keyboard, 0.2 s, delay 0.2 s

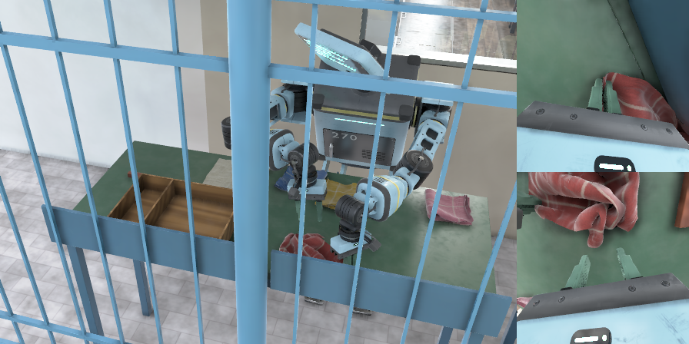R 163 1087 1306, 14 98 -14, -95 17 26, 50. L 271 1156 1146, 5 99 -10, -88 0 -47, 5. Base. Camera 1170, 0 58 82, 100 0 0

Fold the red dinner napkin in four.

R> d3 f2 s1 i1 x3 L> d8 r12 w2 x5
